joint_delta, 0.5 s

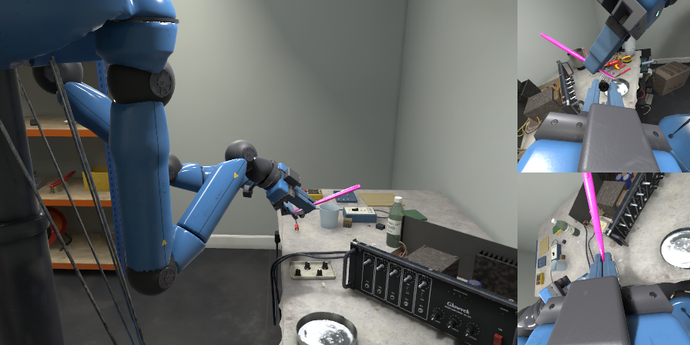R joints -8 -8 138 -25 -85 56, 488 -256 1011, 70 -33 -63, -66 -64 -40, 6. L joints -24 35 54 80 -90 -116, 498 -212 980, -40 -90 -18, -80 44 -41, 18. Torso joints 673. Base. Camera -277 -909 1393, 65 71 -28, 74 -67 0

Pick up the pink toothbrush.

R533555488547423457494 L500501497502498010482 B500500500
